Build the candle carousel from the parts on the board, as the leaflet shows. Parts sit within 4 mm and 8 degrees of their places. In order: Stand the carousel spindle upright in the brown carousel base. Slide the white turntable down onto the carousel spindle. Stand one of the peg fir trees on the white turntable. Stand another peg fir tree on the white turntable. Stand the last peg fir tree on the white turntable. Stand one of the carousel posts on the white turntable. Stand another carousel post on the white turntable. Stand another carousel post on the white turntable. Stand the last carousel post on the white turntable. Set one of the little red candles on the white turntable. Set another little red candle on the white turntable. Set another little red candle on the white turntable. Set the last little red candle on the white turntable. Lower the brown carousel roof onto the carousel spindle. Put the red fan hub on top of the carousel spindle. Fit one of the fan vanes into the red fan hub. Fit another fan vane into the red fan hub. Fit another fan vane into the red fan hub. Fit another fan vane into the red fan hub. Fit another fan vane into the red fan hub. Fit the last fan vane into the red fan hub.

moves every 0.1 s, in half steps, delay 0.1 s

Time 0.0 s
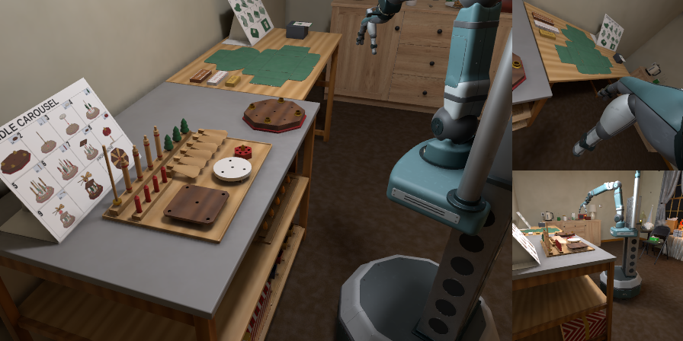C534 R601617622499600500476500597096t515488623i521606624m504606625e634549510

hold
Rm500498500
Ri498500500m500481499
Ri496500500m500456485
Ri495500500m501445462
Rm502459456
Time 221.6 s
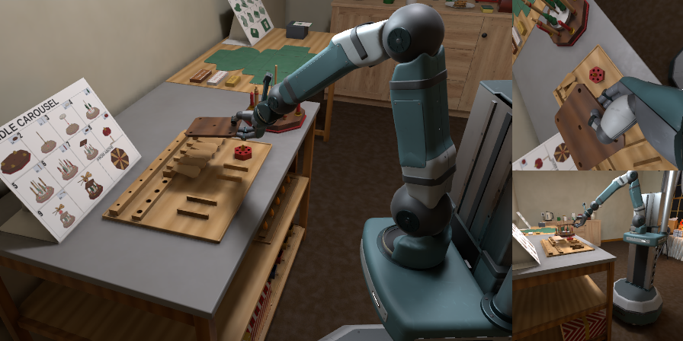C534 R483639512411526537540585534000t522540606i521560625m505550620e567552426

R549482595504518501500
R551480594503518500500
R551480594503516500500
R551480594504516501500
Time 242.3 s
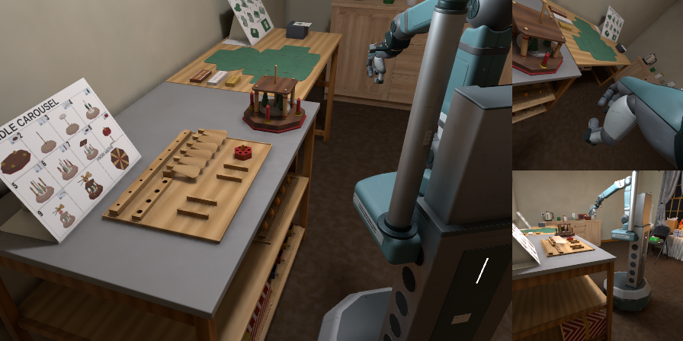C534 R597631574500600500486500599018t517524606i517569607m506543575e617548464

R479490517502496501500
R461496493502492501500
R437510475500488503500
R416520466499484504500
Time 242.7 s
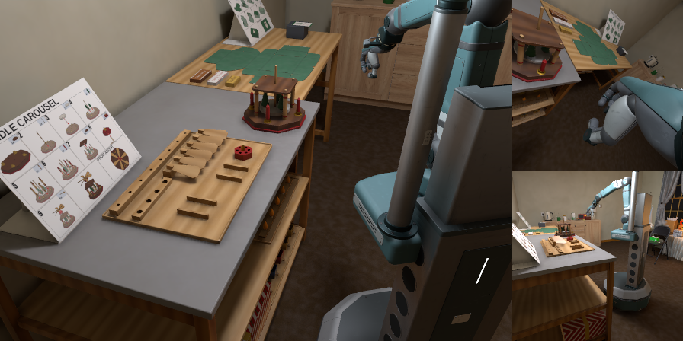C534 R593629578499600500483500599018t517524606i517569607m506543575e617549468

R406526464498482503500
R401528460498480503500
R398530461498480506500
R398532458497482505500
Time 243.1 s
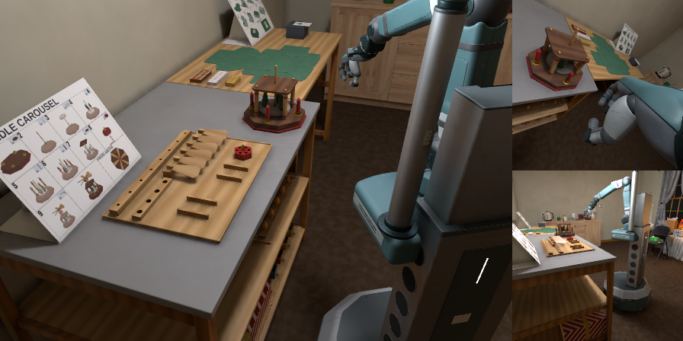C534 R574634571497600499470500595018t517524606i517569607m506543575e616549468

R396530457497482505500
R395530458497480505500
R395530458497480505500
R396530457497482505500
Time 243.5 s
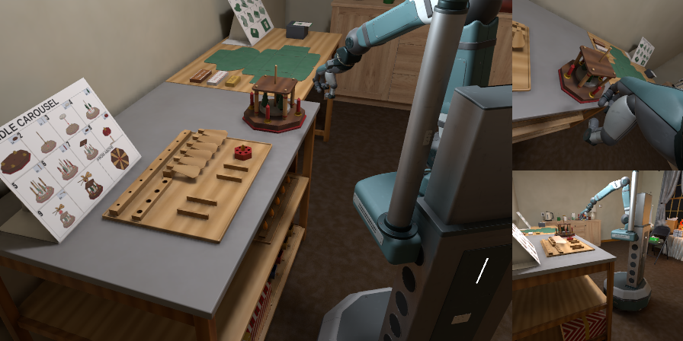C534 R553641562495600496456501590018t517524606i517569607m506543575e612549472

R396530457497482505500
R398530458497484505500
R398530458497484505500
R396530457497484505500
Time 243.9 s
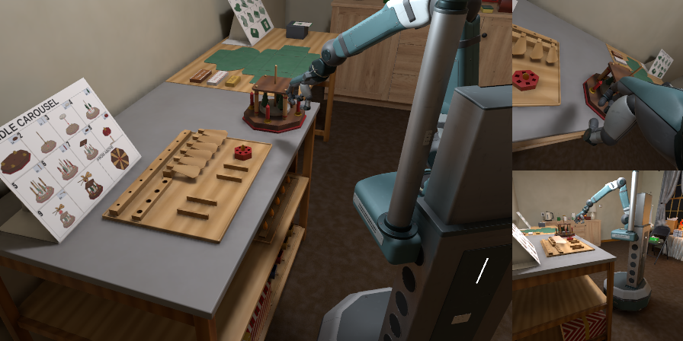C534 R531648554493599493445502583018t517524606i517569607m506543575e604551478

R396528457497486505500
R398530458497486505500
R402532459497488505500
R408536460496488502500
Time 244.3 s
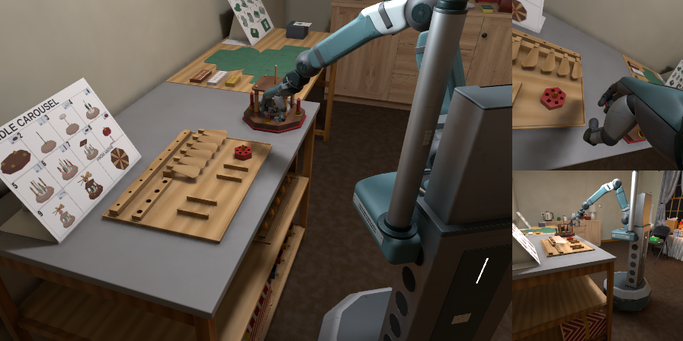C534 R510654545492599489436503577018t517524606i517569607m506543575e593555483

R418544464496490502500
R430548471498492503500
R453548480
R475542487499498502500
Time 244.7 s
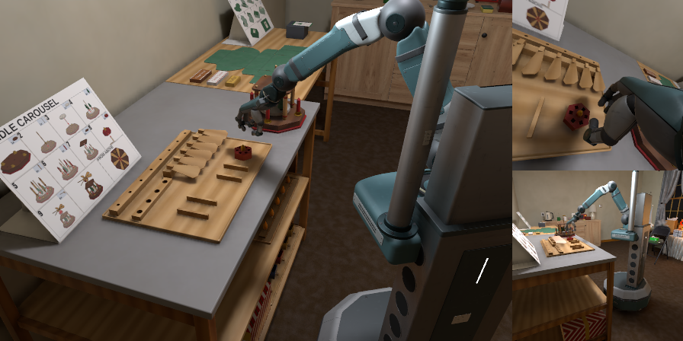C534 R493663538492599486430504571018t517524606i517569607m506543575e581561487

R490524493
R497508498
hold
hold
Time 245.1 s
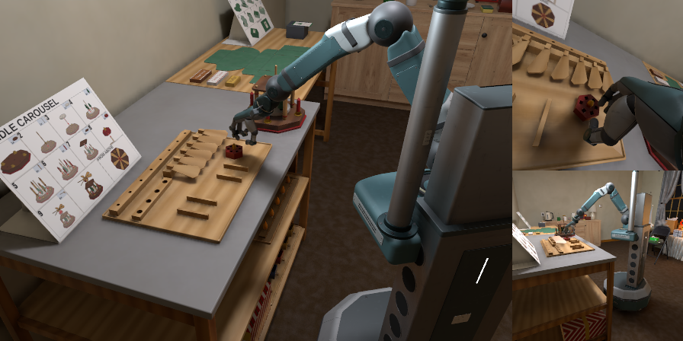C534 R489669537491599486429504571018t517524606i517569607m506543575e577564489

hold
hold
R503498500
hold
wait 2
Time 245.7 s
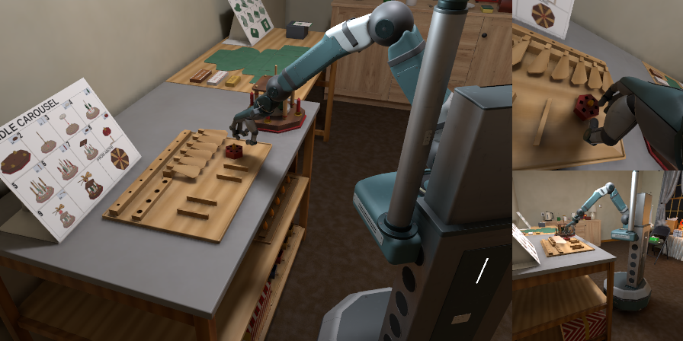C534 R489669537491599486430504571018t517524606i517569607m506543575e577563489

R495488504
R487478505
R473484508
R463498511499500502500
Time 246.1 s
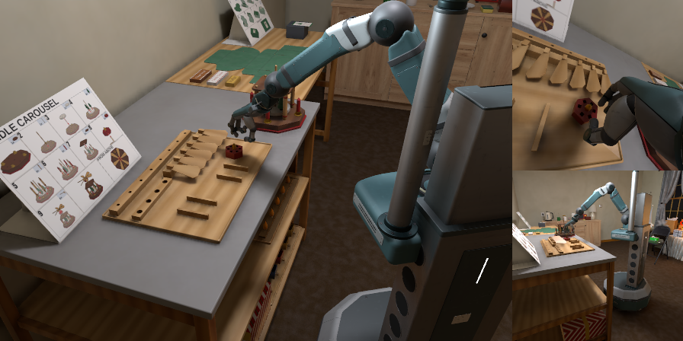C534 R487666537491599486429504571018t517524606i517569607m506543575e577563489

R469514510
R485520504
R494514501
hold
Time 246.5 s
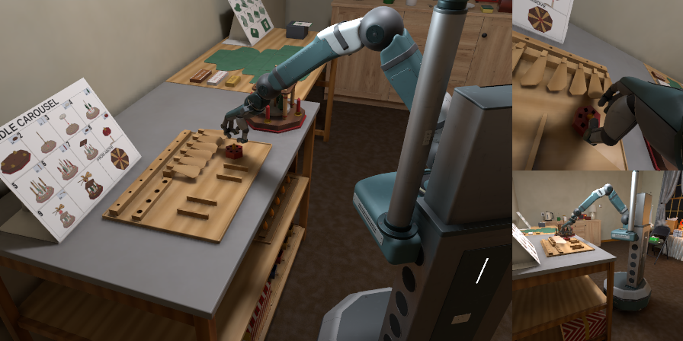C534 R482669539491598485429504571018t517524606i517569607m506543575e573567491

hold
hold
R500512500502498501500t501505500i501496500
R501526498
R501530498i500496500
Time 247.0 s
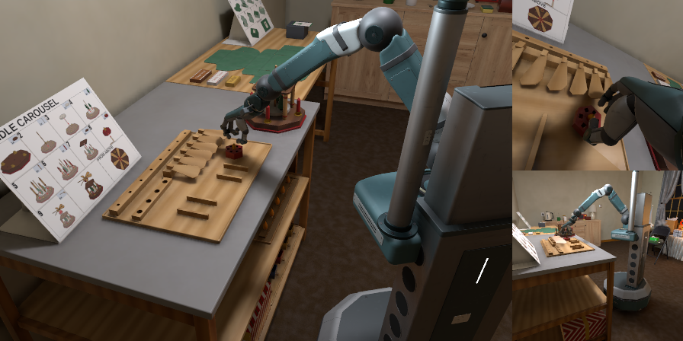C534 R482670539490598486429503570016t517525606i517568607m506543575e572567491

R500526500i500496500
R502516501t500501500i500496500
Rt499497500i500496500
R501500498i500496500
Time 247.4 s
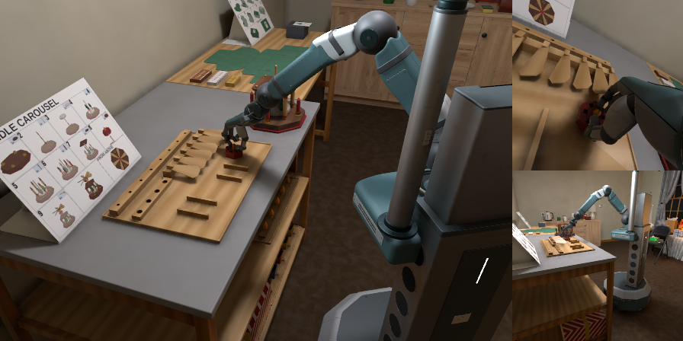C534 R482675539490598486429503570009t518529606i518563607m506543575e570569492

Ri501496500
R500500500i500495500
Ri500495500
Ri500495500
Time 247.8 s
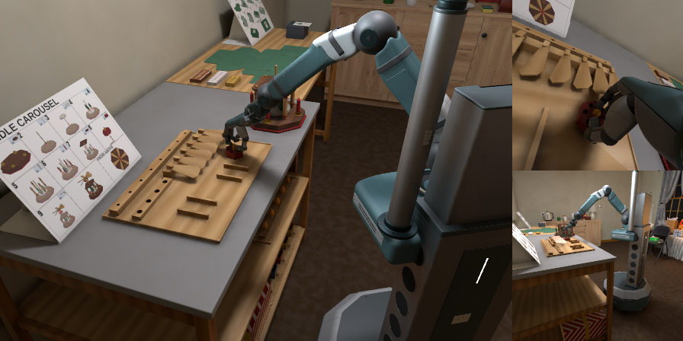C534 R482675539490598486429503570010t517526606i518559608m506543575e570569492

Ri500495500
Ri500495500
Rt500502500i500499499m500500499
Rt501505499i501497498m500500497
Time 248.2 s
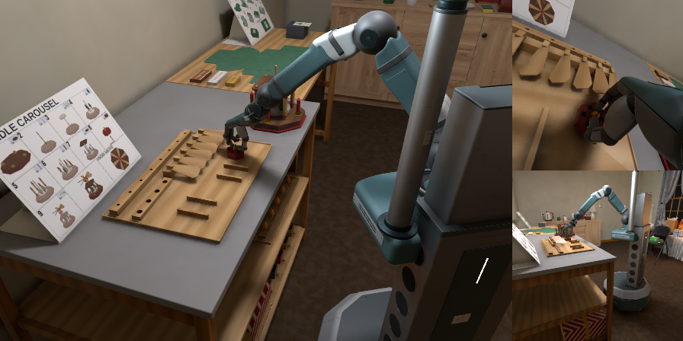C534 R482675539490598486429503570007t517526606i519553608m506543575e570569492

Rt501508498i501495496
Rm500500497
Rm500500497
Rm500500497
